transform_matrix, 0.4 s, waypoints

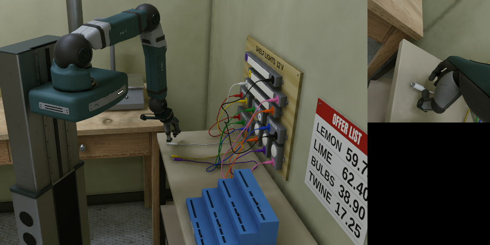R 166 501 28, 17 0 -98, -1 100 0, 15, tips 17 25 106, 17 68 108, 6 44 74. Base. Camera 879 -1002 854, -37 83 -41, 91 41 2
matrix: -0.985 -0.009 0.173 0.166 -0.009 1.000 -0.002 0.501 -0.173 -0.003 -0.985 0.028; gripper: 0.015; thumb: 0.017 0.025 0.106; index: 0.017 0.068 0.108; middle: 0.006 0.044 0.074
base: 0.000 0.000 0.000

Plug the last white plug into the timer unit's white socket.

matrix: -0.985 -0.008 0.172 0.165 -0.009 1.000 -0.003 0.501 -0.172 -0.004 -0.985 -0.001; index: 0.017 0.068 0.107; middle: 0.007 0.044 0.074
